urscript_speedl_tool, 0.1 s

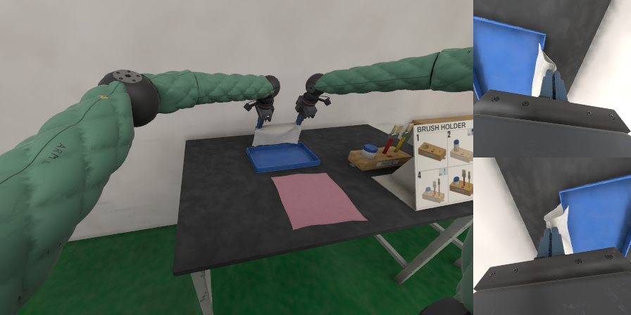R 316 342 851, -8 92 37, 18 38 -91, 2. L 112 344 812, -7 93 37, -18 -37 91, 2. Base. Camera 506, 0 55 84, 100 0 0

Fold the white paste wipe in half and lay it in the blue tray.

speedl(in_tool([0.000, 0.000, 0.000, 0.00, 0.00, 0.00]), a=5) # right
rq_move(244) # right
speedl(in_tool([0.000, 0.000, 0.000, 0.00, 0.00, 0.00]), a=5) # left
rq_move(245) # left
set_base([0.000, 0.000, 0.00])
